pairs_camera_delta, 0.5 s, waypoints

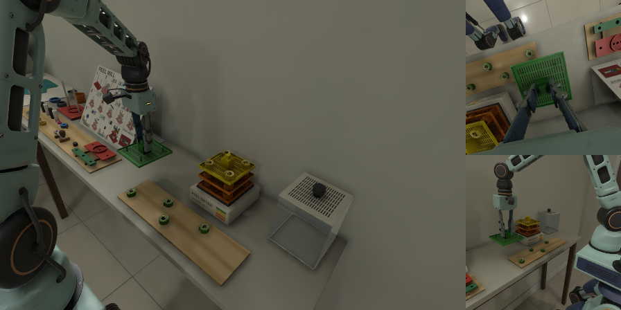R -293 -41 825, -8 83 55, -76 -41 51, 29. Base. Camera 1401, 8 -84 -54

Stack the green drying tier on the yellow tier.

position x=+174 y=-31 z=-70 rotation rx=+0.2 ry=-0.7 rz=-0.8 grip=-8 | base forward=+0 left=+0 turn_left=+0.0
